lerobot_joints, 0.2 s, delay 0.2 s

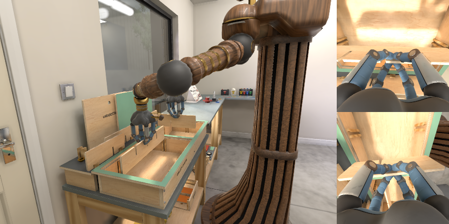R joints 39 75 -100 123 76 -89 -46, 503 -71 126, -6 1 -100, -65 76 5, 8, tips 0 -14 175, 12 -4 175, -1 13 175, -12 3 175. L joints 72 77 -106 119 71 -80 6, 551 339 79, 1 -4 -100, -71 70 -4, 8, tips 0 14 176, 11 3 175, -3 -13 176, -14 -3 175. Torso joints 399. Base. Camera 70 1174 452, 36 -91 -22, -93 -36 -3
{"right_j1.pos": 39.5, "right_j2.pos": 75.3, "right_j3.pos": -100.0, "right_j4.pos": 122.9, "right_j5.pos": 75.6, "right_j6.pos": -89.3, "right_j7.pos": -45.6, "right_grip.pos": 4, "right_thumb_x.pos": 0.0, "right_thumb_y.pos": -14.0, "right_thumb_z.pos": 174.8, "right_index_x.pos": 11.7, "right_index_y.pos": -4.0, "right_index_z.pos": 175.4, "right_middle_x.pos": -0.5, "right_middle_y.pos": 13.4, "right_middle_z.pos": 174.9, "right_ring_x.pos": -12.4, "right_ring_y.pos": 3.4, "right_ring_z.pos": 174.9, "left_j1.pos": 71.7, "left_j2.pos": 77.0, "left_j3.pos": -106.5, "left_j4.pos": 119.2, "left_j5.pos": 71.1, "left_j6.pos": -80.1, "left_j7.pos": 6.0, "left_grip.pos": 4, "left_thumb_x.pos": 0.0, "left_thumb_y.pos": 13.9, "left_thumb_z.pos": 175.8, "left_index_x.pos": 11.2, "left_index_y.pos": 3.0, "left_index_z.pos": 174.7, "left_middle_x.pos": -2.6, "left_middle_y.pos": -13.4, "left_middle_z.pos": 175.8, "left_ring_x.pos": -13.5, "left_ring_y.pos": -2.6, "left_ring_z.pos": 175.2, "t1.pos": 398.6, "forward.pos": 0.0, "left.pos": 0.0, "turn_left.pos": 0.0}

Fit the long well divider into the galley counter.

{"right_j1.pos": 39.5, "right_j2.pos": 75.4, "right_j3.pos": -100.0, "right_j4.pos": 123.0, "right_j5.pos": 75.7, "right_j6.pos": -89.4, "right_j7.pos": -45.6, "right_grip.pos": 0, "right_thumb_x.pos": -8.0, "right_thumb_y.pos": 11.1, "right_thumb_z.pos": 156.5, "right_index_x.pos": -25.2, "right_index_y.pos": 20.0, "right_index_z.pos": 142.4, "right_middle_x.pos": 14.5, "right_middle_y.pos": -28.6, "right_middle_z.pos": 134.0, "right_ring_x.pos": 23.1, "right_ring_y.pos": -20.0, "right_ring_z.pos": 143.4, "left_j1.pos": 71.8, "left_j2.pos": 75.9, "left_j3.pos": -107.9, "left_j4.pos": 118.4, "left_j5.pos": 69.5, "left_j6.pos": -79.1, "left_j7.pos": 5.6, "left_grip.pos": 0, "left_thumb_x.pos": -3.0, "left_thumb_y.pos": -15.1, "left_thumb_z.pos": 153.8, "left_index_x.pos": -19.8, "left_index_y.pos": -20.0, "left_index_z.pos": 147.6, "left_middle_x.pos": 11.4, "left_middle_y.pos": 25.6, "left_middle_z.pos": 141.8, "left_ring_x.pos": 23.5, "left_ring_y.pos": 19.4, "left_ring_z.pos": 142.2, "t1.pos": 398.3, "forward.pos": 0.0, "left.pos": 0.0, "turn_left.pos": 0.0}
